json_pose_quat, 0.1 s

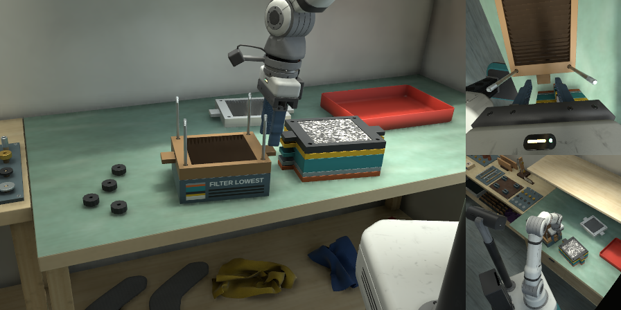R 365 355 900, -3 10 -99, 97 23 -1, 48. Camera -539 426 1302, 90 0 -45, 1 -100 3
{"arm": {"position": [0.365, 0.355, 0.900], "rotation": [0.044, -0.621, -0.782, -0.029], "gripper": 0.048}}

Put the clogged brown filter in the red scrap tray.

{"arm": {"position": [0.365, 0.354, 0.895]}}
